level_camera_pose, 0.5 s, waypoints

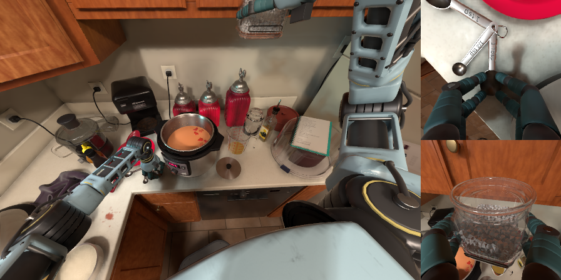R 122 36 427, -25 32 91, 97 0 26, 106, tips 18 -62 131, 19 60 132, -19 57 133, -19 -58 131. L -276 650 339, 0 100 0, 48 0 88, 13, tips 19 15 131, 19 -14 130, -19 -16 131, -19 16 131. Base. Head -25 49. Camera 679, 0 76 65, 100 0 0
R531509357475532591597500526106t500500500i500500500m500500500r500500500 L431663335500600500548500588013t500500500i500500500m500500500r500500500 B500500500 E500500

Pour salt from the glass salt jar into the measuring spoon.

R530508356475532592597500526090t500516504i500447497m500450497r500551498 L431663335500600500548500588000t500487494i500519491m500521491r500479491
